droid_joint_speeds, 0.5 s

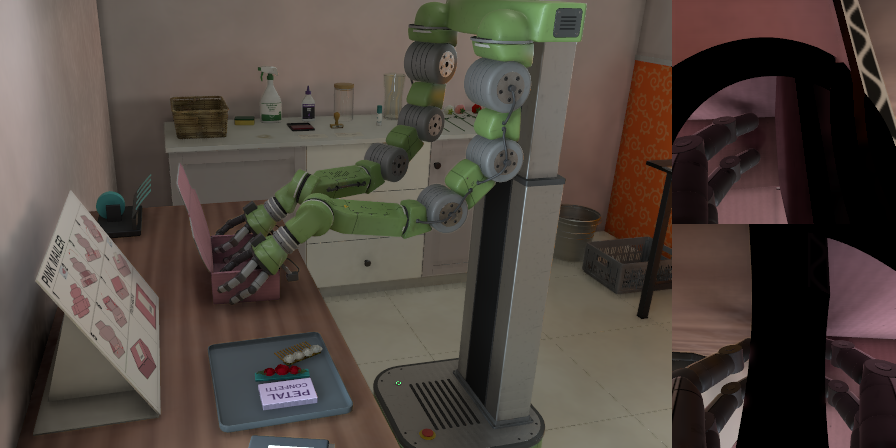R joints -31 9 37 49 -19 -61 -32, 692 32 842, 81 -6 -59, 2 100 -7, 43, tips 18 -30 146, 18 30 147, -18 30 146, -18 -30 147. L joints 4 -5 40 64 15 -54 -82, 698 242 837, 80 5 -60, 0 100 8, 44, tips 19 30 146, 18 -30 146, -18 -30 147, -18 30 146. Torso joints 672. Base. Camera 783 1514 1475, -23 -90 -36, -97 24 2

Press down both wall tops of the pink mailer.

[0.00, 0.03, -0.07, -0.04, -0.06, 0.08, 0.04, 0.66, 0.000, 0.000, 0.000, 0.000, 0.000, 0.000, 0.000, 0.000, 0.000, 0.000, 0.000, 0.000, 0.00, -0.02, 0.06, 0.04, 0.04, -0.10, 0.01, 0.65, 0.000, 0.000, 0.000, 0.000, 0.000, 0.000, 0.000, 0.000, 0.000, 0.000, 0.000, 0.000, 0.000, 0.000, 0.000, 0.000]
